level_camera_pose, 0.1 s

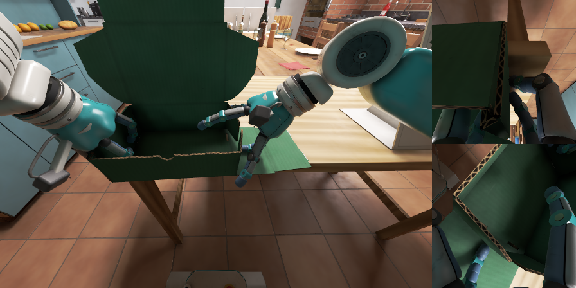R 31 205 230, -64 76 12, 1 -14 99, 126, tips 0 -98 106, 72 0 123, 0 98 106, -39 0 122. L -198 210 223, 4 90 44, -70 33 -63, 20, tips 0 17 121, 18 0 121, 0 -17 121, -17 0 121. Base. Head 0 43. Camera 1012, 0 68 73, 100 0 0
R508551307436576512501486599126t500500500i500500500m500500500r500500500 L450552306504590544430533437020t500500500i500500500m500500500r500500500 B500500500 E500500

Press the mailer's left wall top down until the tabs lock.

R508552307435575511501486599126t500498499r497500501 L451552306504590544430534437020t500499500i498500500r506500497
